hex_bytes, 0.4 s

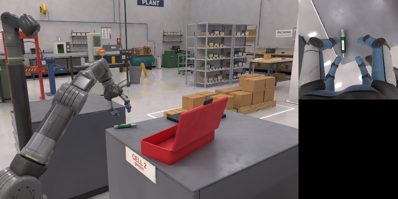R -146 347 1234, 39 92 8, -49 28 -83, 68, tips 0 -42 147, 42 0 147, 0 41 146, -41 0 146. Camera 448, 0 23 97, 100 2 0

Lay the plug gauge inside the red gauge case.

75480182E7B97B17D48CE800800800800800800800800800800800800
